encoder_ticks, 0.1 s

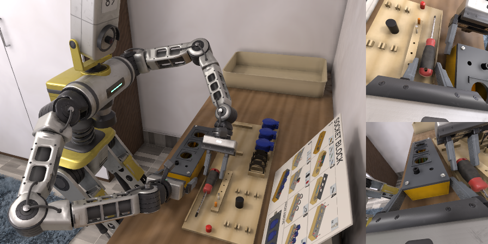R joints 30 63 -50 111 -52 49 -78, 374 -119 31, 4 92 -38, 100 -4 0, 110. L joints 104 12 -129 80 -19 31 109, 485 -70 32, -3 -67 -74, -100 4 0, 43. Torso joints 319. Base. Camera 675 -836 707, -31 80 -51, 94 34 -4
2392,2765,1482,3305,1460,2603,1158,110,3231,2183,580,2960,1833,2405,3284,43,319,0,0,2048

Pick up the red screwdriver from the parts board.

2391,2766,1483,3306,1460,2603,1158,70,3231,2184,580,2961,1833,2405,3284,43,319,0,0,2048
